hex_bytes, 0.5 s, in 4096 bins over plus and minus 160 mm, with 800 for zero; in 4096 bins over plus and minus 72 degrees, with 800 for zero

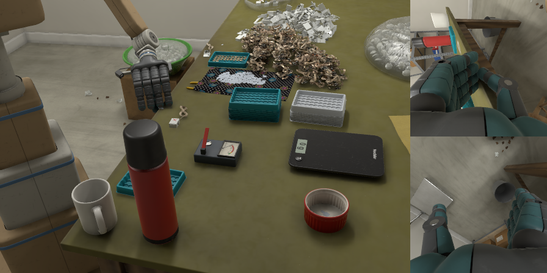R -532 540 406, 0 100 0, 88 0 47, 156, tips 0 -96 181, 43 93 184, 14 93 184, -14 93 184, -43 93 184. L -207 668 1187, 16 42 -89, -5 91 42, 0, tips 0 10 180, 43 -11 184, 14 -11 184, -14 -11 184, -43 -11 184. Camera 1413, -4 56 83, 100 7 0

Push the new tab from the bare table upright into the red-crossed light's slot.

8008008008008008000008008008008008008008008008008008008008008008008087DC800800800800FFF8006BA7518008677C48008567C58008897C58008677C4
